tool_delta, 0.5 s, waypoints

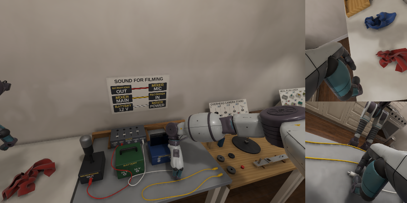R 138 663 461, 1 100 4, -12 4 -99, 0, tips 24 43 133, 27 69 135, 9 54 91. L -522 327 295, 23 97 13, 85 -26 46, 10, tips 24 -36 133, 26 -80 136, 8 -54 93. Base. Head -14 24. Camera 664, 0 41 91, 100 0 0

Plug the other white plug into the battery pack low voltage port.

R500500500500500501501t501504499i501495498m500500492 L500500499500500500501t500500500i500500500m500499500 B500500500 E501500
